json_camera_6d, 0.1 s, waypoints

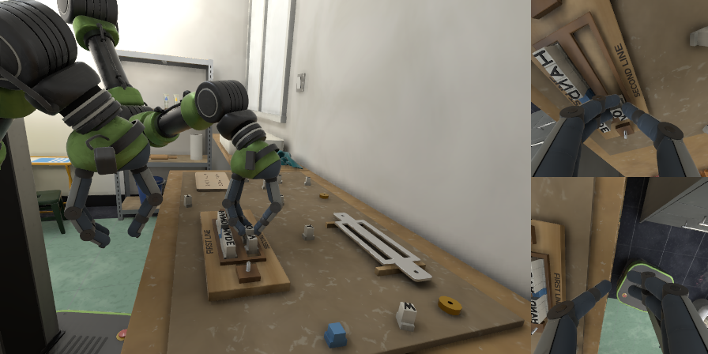R -204 72 368, -6 96 27, -86 8 -51, 21, tips 0 -20 145, 12 18 147, -12 19 147. L -25 88 480, -7 100 3, 98 7 -21, 5, tips 0 11 145, 12 -8 145, -12 -14 147. Base. Camera 1080, 7 -96 -27
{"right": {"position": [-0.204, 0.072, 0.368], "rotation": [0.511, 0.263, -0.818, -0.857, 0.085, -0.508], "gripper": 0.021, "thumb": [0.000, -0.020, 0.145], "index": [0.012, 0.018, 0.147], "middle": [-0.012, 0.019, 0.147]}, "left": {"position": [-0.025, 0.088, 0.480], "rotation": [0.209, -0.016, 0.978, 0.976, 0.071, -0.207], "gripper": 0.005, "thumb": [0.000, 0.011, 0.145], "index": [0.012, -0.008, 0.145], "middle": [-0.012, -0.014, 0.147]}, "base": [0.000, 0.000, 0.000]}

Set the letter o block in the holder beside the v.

{"right": {"position": [-0.204, 0.072, 0.368], "rotation": [0.515, 0.259, -0.817, -0.855, 0.085, -0.512], "gripper": 0.021, "thumb": [0.000, -0.020, 0.145], "index": [0.012, 0.018, 0.147], "middle": [-0.012, 0.019, 0.147]}, "left": {"position": [-0.023, 0.094, 0.477], "rotation": [0.190, -0.019, 0.982, 0.980, 0.067, -0.188], "gripper": 0.000, "thumb": [0.000, 0.008, 0.144], "index": [0.012, -0.008, 0.145], "middle": [-0.012, -0.007, 0.144]}, "base": [0.000, 0.000, 0.000]}
